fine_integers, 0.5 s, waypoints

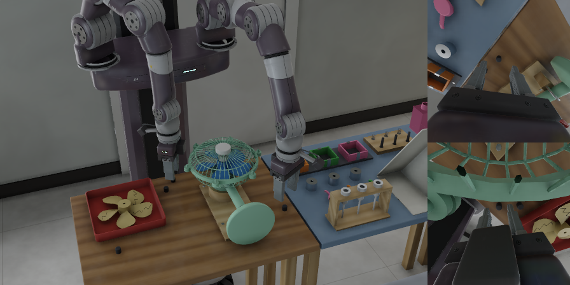R 287 -37 779, -1 0 -100, 87 -50 -1, 38. L 527 236 811, -2 0 -100, 50 -87 -1, 52. Base. Camera 1607 -294 1792, -79 24 -56, 30 95 -3
28687,-3705,77884,-27164,-15708,66,3782,52679,23629,81139,-30325,-8057,351,5161,0,0,0

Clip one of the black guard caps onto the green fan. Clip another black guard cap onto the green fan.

28672,-3723,77882,-27158,-15706,69,3782,52753,23760,77811,-30577,-7133,110,5161,-9,10,1
